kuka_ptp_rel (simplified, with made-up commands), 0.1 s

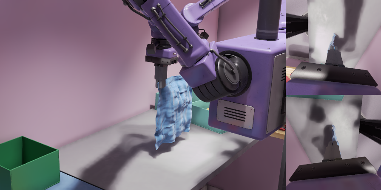R joints 169 9 31 122 1 -64 -39, 380 -104 272, 1 0 -100, -100 -9 -1, 2. L joints 150 28 52 123 -22 -79 3, 363 82 272, 0 0 -100, 100 8 0, 2. Torso joints 757. Base. Camera -424 1126 625, 61 -74 -29, -77 -64 2

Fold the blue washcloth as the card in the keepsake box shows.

R: GRIP(0.0)
L: GRIP(0.0)
